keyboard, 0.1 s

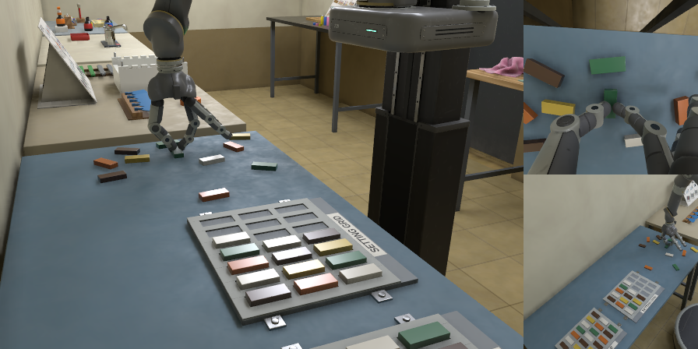R -213 386 1199, 2 100 0, 93 -2 36, 1, tips 0 -12 176, 30 124 157, 0 13 178, -30 124 157. Base. Camera 419, 0 37 93, 100 0 0

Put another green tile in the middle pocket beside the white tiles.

> d1 r3 s1 x1 ring 0 -3 2
